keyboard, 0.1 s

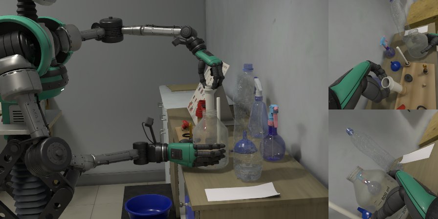R 127 399 1307, 84 0 55, 55 -1 -84, 96, tips 14 -13 122, 21 111 121, 4 110 123, -12 110 121, -27 107 101. L 161 253 1579, 0 100 -1, -75 1 67, 28, tips 15 -24 124, 24 -67 125, 6 -69 125, -10 -40 63, -21 -39 57. Base. Camera 1331, -1 21 98, 100 5 0

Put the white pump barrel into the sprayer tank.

R> x2 L> r14 x16 thumb 0 -2 0 index 0 2 0 middle 0 1 0 ring 0 -1 -2 little 0 0 -1
